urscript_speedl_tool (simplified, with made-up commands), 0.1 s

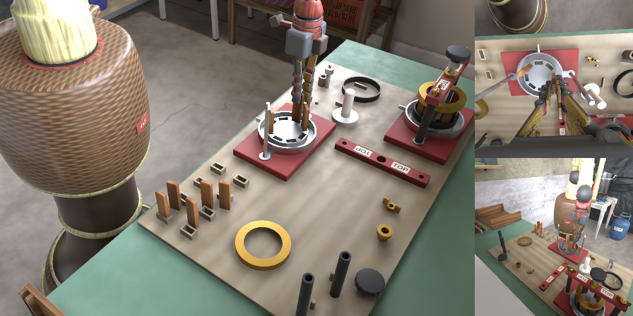R 149 633 894, 0 100 -1, 60 1 80, 8. Camera 1530, 0 69 73, 100 0 0

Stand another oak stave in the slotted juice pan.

speedl(in_tool([0.004, -0.001, 0.016, 0.00, 0.00, 0.00]), a=5)
rq_move(255)
